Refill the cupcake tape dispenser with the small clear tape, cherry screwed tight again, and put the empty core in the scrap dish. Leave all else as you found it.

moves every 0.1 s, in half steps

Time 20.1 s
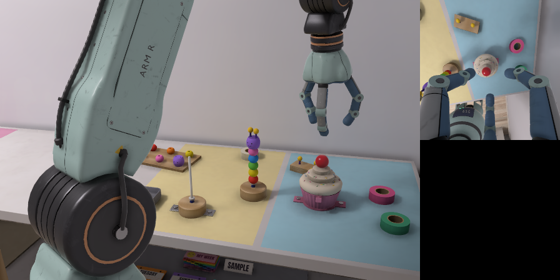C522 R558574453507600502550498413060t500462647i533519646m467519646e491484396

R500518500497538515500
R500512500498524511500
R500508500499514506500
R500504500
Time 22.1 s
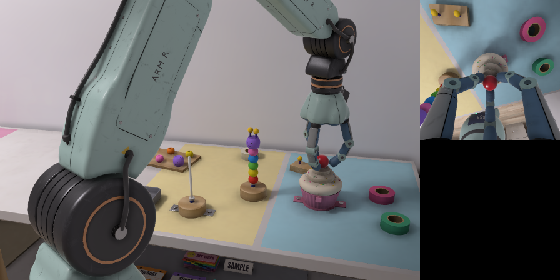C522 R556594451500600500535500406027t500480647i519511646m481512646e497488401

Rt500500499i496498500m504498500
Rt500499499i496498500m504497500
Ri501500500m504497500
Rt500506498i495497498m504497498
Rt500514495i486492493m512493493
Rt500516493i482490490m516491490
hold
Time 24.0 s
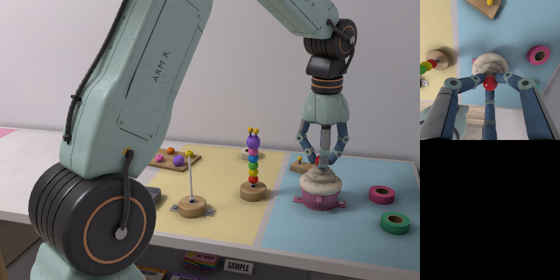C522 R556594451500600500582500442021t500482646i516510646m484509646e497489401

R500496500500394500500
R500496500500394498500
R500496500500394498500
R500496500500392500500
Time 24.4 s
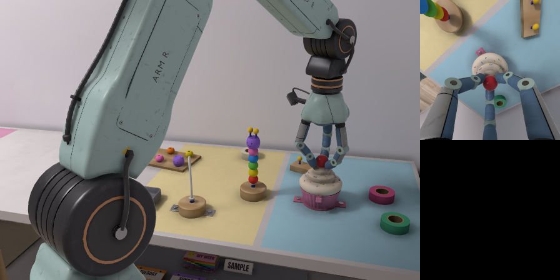C522 R556594450500600500598500518021t500482646i516510646m484509646e497489401

R500496500500394500500
R500496500500394498500
R500496500500394498500
R500496500500392500500
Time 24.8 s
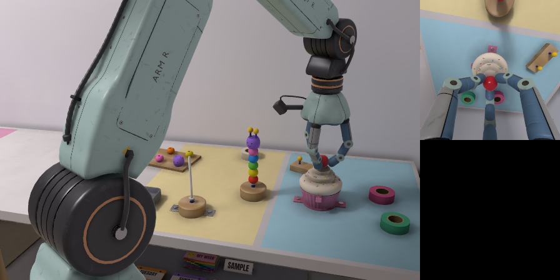C522 R556594450500600500556500583021t500482646i516510646m484509646e497489401

R500496500500392500500
R500496500500394498500
R498496500500394498500
R498496500500392500500
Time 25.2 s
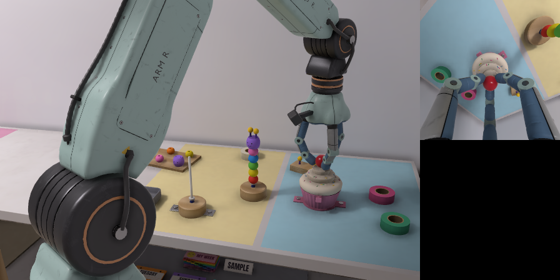C522 R556594451500600500479500598021t500482646i516510646m484509646e497489401

R500496498500394500500
R500496498500394498500
R498494499500394498500i479485486m523489486
R498494499500394500500
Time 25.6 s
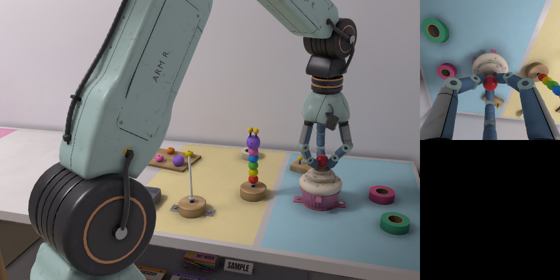C522 R556594451500600500415500553021t500482646i516510646m484509646e497488401

R500496498500394500500
R500494498500394500500
R500494498500394500500
R500494498500400498500
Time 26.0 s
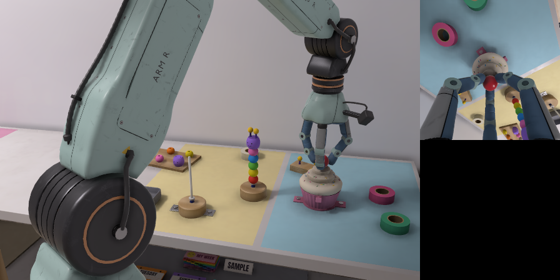C522 R556594451500600500402500478021t500482646i516510646m484509646e497489401

R500492498500426498500
R500492498500460500500
R500492498500484500500
hold
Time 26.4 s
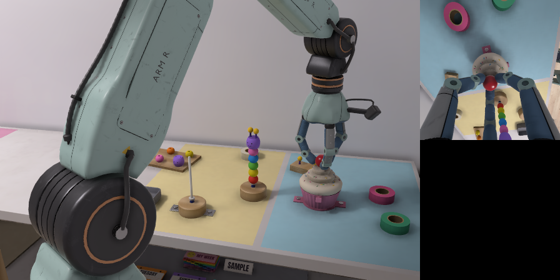C522 R556594451500600500412500452021t500482646i516509646m484509646e497489401

hold
R500500498500500500500
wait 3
R500500500500500500500
hold
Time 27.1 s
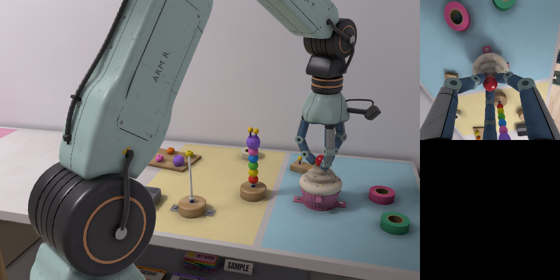C522 R556594451500600500413500451021t500482646i516509646m484509646e497489401

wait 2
R500498498t500517491i480485487m522489486
R500494498500502500500t500509497i490492495m511494495
R500492498500506500500t500499500i500501500m500500501
R500492498500510500500t500498500i502501500m498501500
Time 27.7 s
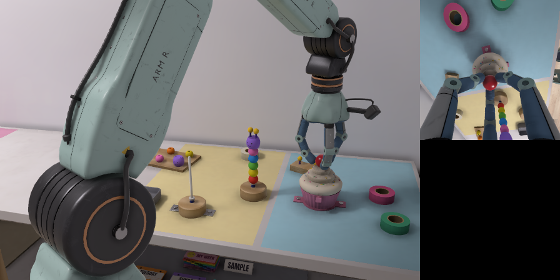C522 R556593451500600500411500454024t500480647i518510647m483510647e497488401

R500494498500516500500t500496499i503502499m497502499
R500496498500532502500t500494499i505503500m495503499
R500498498500550502500t500494500m494503500
R500500500500572500500t500496500m496502500
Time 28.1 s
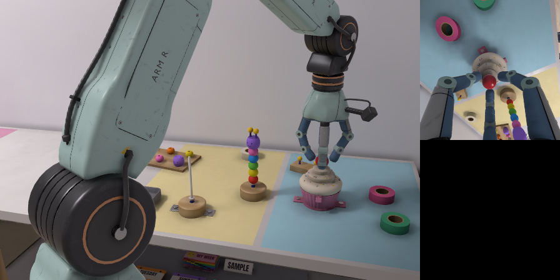C522 R556593450500600500402500482036t500474646i522512646m478513646e497488400

R500502500500592500500m498501500
R500502500500602500500
R500500500500604500500
R498500500500602500500
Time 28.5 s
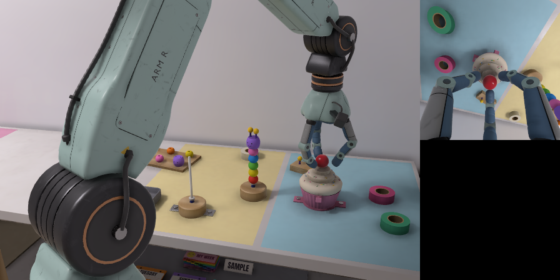C522 R556593450500600500416500555038t500473646i523513646m477513646e497488400

R500500500500602502500
R500500502500602502500
R500500500500602500500
R500500500500602500500
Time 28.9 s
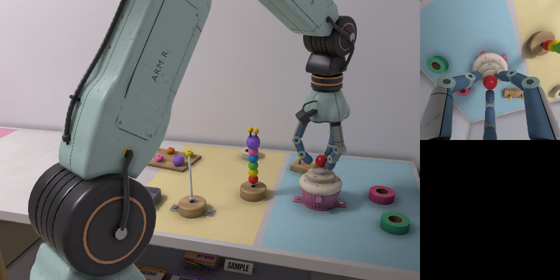C522 R556593450500600500477500597038t500473646i523513646m477513646e497488401

R500500500500602500500
R500502500500604502500
R500500500500604502500
R500500500500602500500
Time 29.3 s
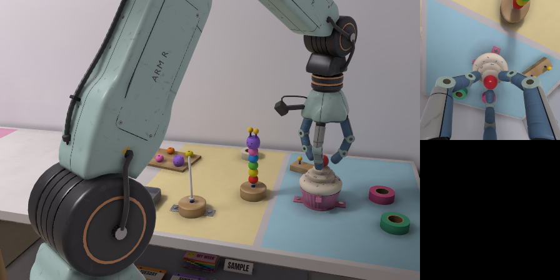C522 R556593450500600500552500585038t500473646i523513646m477513646e497488401

R500500500500602500500
R500500500500604500500
R500500500500602500500
R500500500502602500500
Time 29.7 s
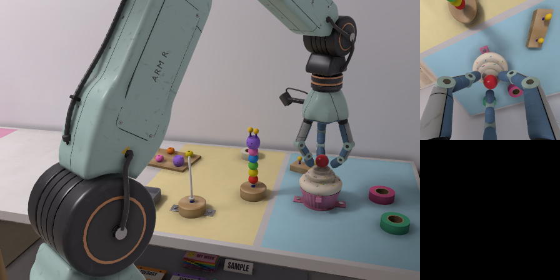C522 R556593450500600499597500525038t500473646i523513646m477513646e497488401

R500500500502602500500
R500500500500602502500
R500502500500602502500
R500502500500604500500
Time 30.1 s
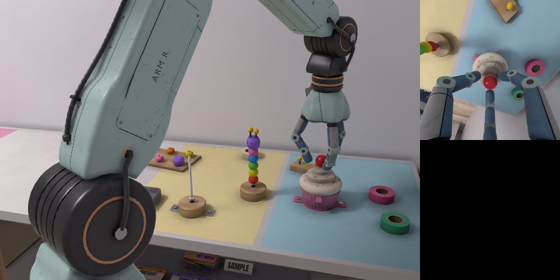C522 R556593450500600500587500450038t500473646i523513646m477513646e497488401

R500500500500604500500
R500500500500602500500
R500500500500602500500
R500500500500602500500
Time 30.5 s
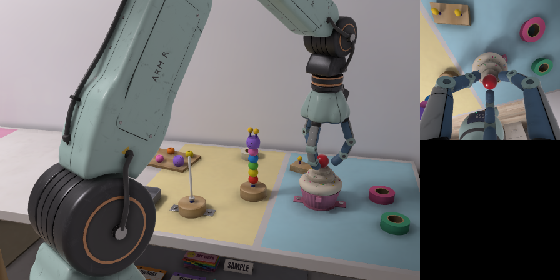C522 R556593450500600500527500404038t500473646i523513646m477513646e497488401

R500500500500602502500
R500500500500602502500
R500500500500598500500
R500500500500582500500
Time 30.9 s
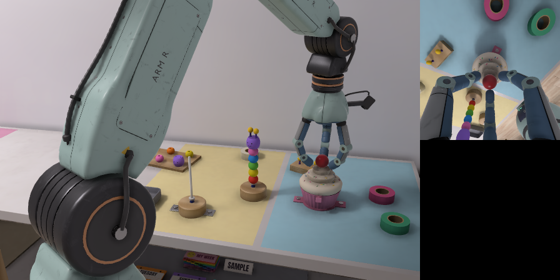C522 R556593450500600500455500411038t500473646i523513646m477513646e497488401

R500500500500562500500
R500500500500534500500
hold
hold
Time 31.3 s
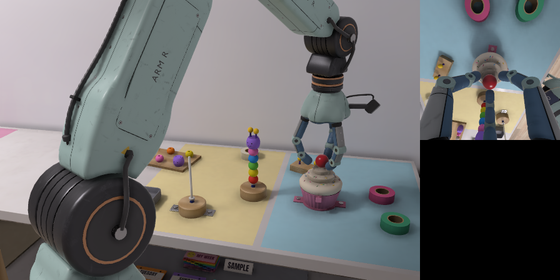C522 R556593450500600500437500423038t500473646i523513646m477513646e497488401

hold
hold
R500502500
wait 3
Rt500504500i496498500m503498500
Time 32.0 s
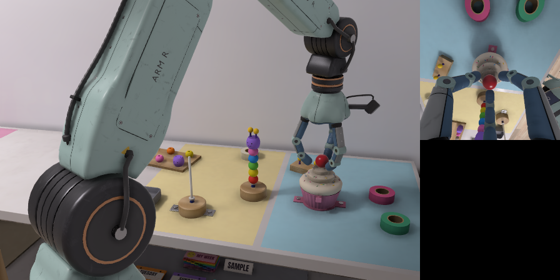C522 R556593450500600500437500422038t500473646i523513646m477513646e497488401

R500500500500498500500
R500500500500496500500i496498500m503498500
R500500500500492500500t500504500i496498500m504498500
R500500500500478500500i496498500
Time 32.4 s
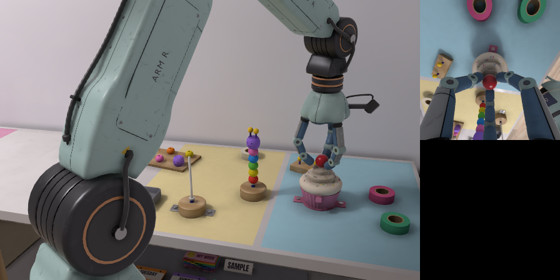C522 R556593450500600500441500419028t500478646i518511647m481511646e497488401

R500500502500460500500t500504500i496498500m504498500
R500500502500430498500t500499500i500500499m504498500
R500500500500406498500i501500499
R500500500500396500500t500503499i495495498m503498499
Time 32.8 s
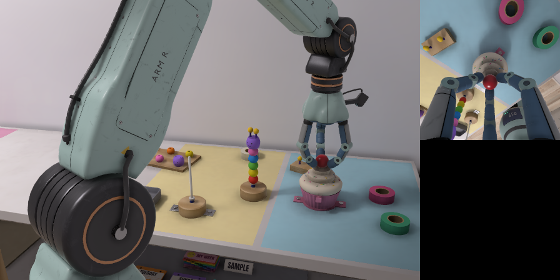C522 R556593451500600500494500400026t500478646i518512647m483509647e497488401

R502500500500394500500t500509497i488491495m510495495
R502500500500392500500t500514495i482488491m516492491
R500500500500394500500t500514494i482488490m518492490
R500500500500394500500
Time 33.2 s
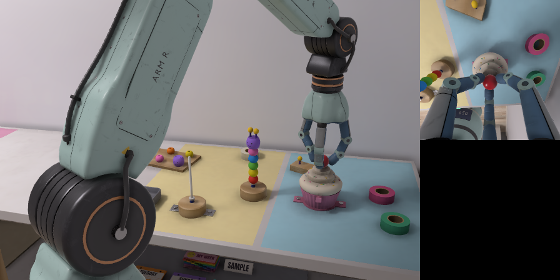C522 R556593450500600500568500426022t500481646i516511647m483508646e497489401

R500500500500394500500
R500500500500394498500
R500500500500394498500m517493491
R500500500500394500500
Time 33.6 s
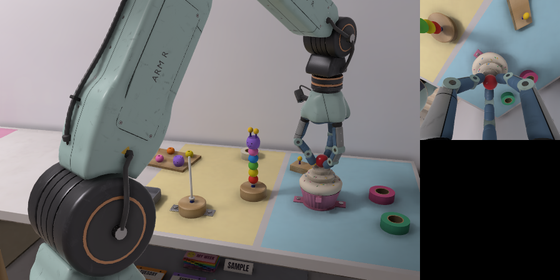C522 R556593450500600500600500497022t500481646i516511647m483508646e497488401

R500500500500392500500
R498500500500392500500
R498500500500394500500
R500500500500394500500
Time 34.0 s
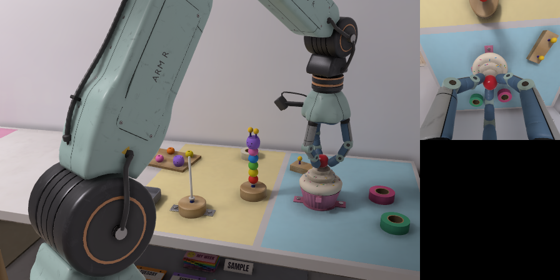C522 R556593450500600500572500569022t500481646i515512647m483508646e497488401

R498500500500392498500i483486489
R498500500500392498500
R498500500500394500500
R498500500500394500500
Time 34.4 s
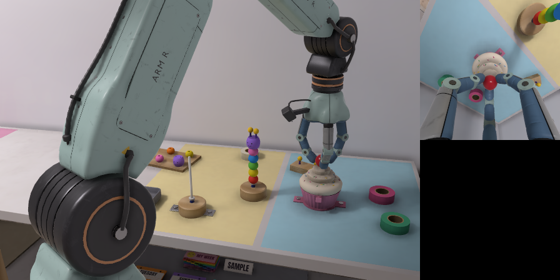C522 R556593451500600500500500600022t500481646i515511646m483508646e497488401

R498500500500394498500
R498500500500394498500
R498500500500392498500
R500500498500394500500
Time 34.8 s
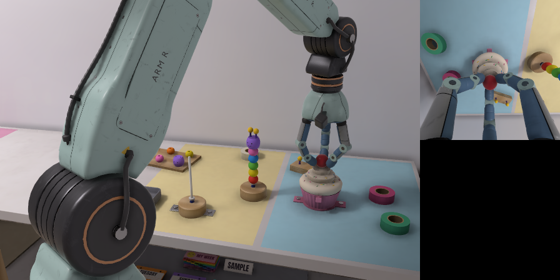C522 R556593451500600500428500570022t500481646i515511646m483508646e497488401

R500500498500392500500
R500500500500394498500
R500500500500394498500i482488489m518494491
R500500498500392500500
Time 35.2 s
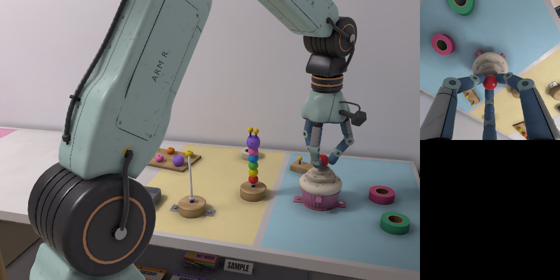C522 R556593451500600500400500497022t500481646i515511646m483508646e497488401

R500500498500398500500
R500498500500430500500
R500496500500460500500
R500496498500484500500
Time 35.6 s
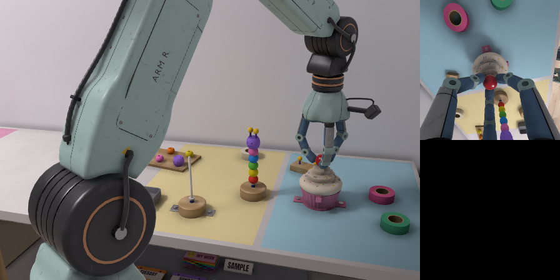C522 R556593451499600500412500453022t500481646i515511646m484508646e497488401

hold
hold
R500500500500500500500
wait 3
R500498498500504500500t500508496i489492494m511496495
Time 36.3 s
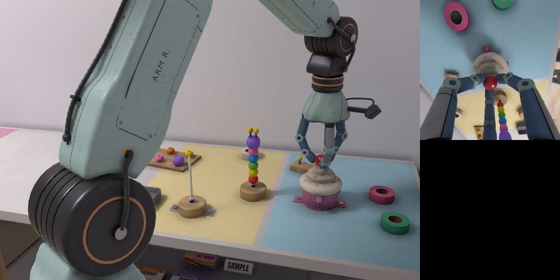C522 R556593451500600500412500452022t500481646i515511646m484508646e497488401

R500496498500510500500t500501499i498499499m502499499
R500496500500528500500t500498500i501501500m499501500
R500498500500550500500t500497500i503502500m497502500
R500498500500574500500
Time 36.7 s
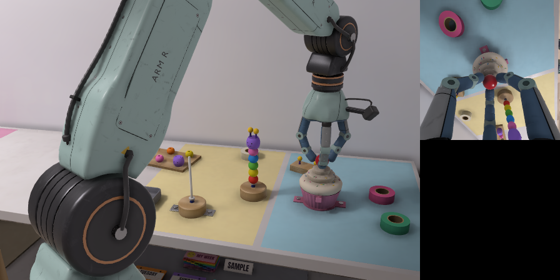C522 R556593451500600500404500472026t500478646i518512647m482510646e497488401

R500500500500592500500
R500500500500602500500i502501500m498501500
R500500500500604502500t500499500
R500500500500604502500i502500500m499501500
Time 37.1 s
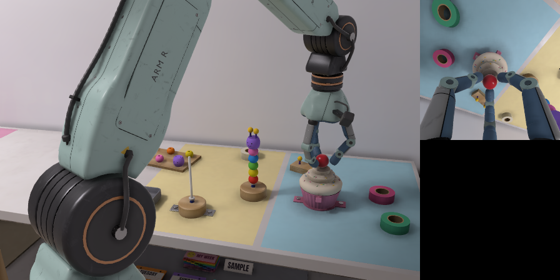C522 R556593451500600500410500543031t500477646i520513646m480511646e497488401

R500502500500604500500
R500502500500602500500
R500500500500602502500
R500500500500604502500
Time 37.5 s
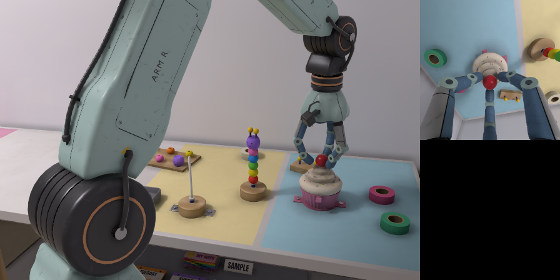C522 R556593451500600500466500594032t500476646i521513647m479512646e497488401

R500500500500604500500
R500500500500604500500
R500500500500604502500
R500500500500604502500
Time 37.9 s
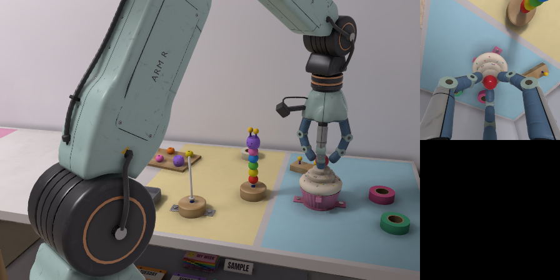C522 R556593451500600500542500591032t500476646i521513647m479512646e497488401

R500500500500602500500
R500500500500602500500
R500500500500602500500
R500502500500604502500
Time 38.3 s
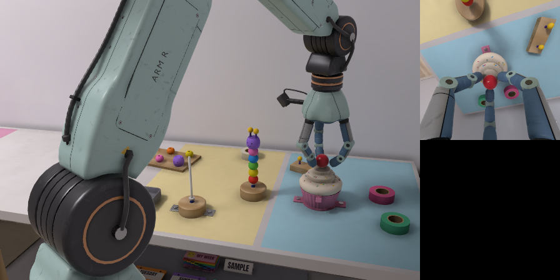C522 R556593451500600499593500536032t500476646i521513647m479512646e497488401

R500502500500604502500
R500500500500604500500
R500500500500604500500
R500500500500604500500
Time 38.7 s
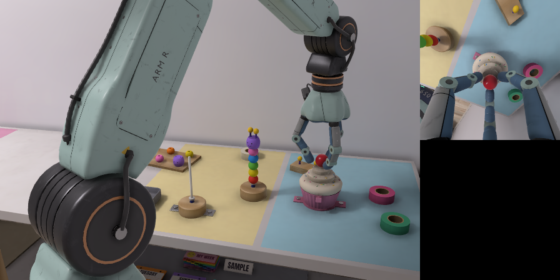C522 R556593451500600500591500459032t500476646i521513647m479512646e497488401

R500500500500602500500
R500500500500604500500
R500500500500604500500
R500500500500604500500
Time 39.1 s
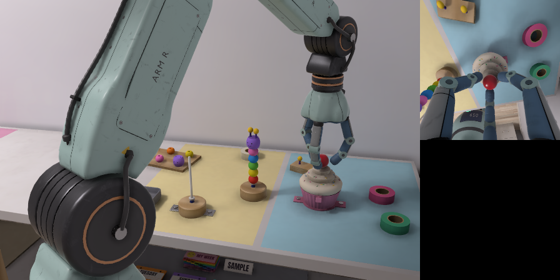C522 R556593451500600500537500407032t500476646i521513647m479512646e497488401

R500500500500604500500
R500500500500602500500
R500500500500598500500
R500500500500582500500
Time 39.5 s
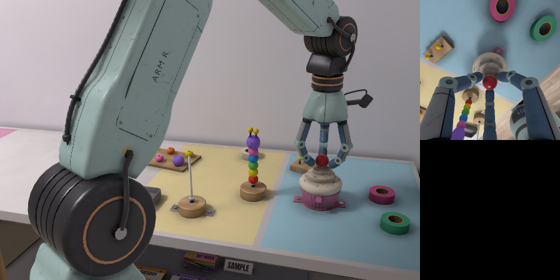C522 R556593451500600500462500407032t500476646i521513647m479512646e497488401

R500500500500562500500
R500500500500534500500
R500500500500512500500
hold
